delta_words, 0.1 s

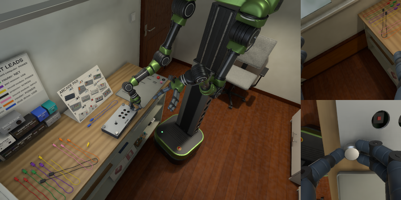R -51 1123 975, -1 100 2, -91 -1 41, 15, tips 0 -17 144, 12 15 146, -12 15 145. L 109 662 631, -61 53 -59, -49 34 81, 126, tips 0 75 145, 12 -75 147, -12 -74 146. Base. Camera 1184, 5 72 70, 100 -7 0

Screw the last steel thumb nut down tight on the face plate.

R left 1 up 1 tipnear 1 cw 19 close 15t500514495i500492497m500492497 L right 0 tipaway 0t500499500i500500500m500500500 B500500500
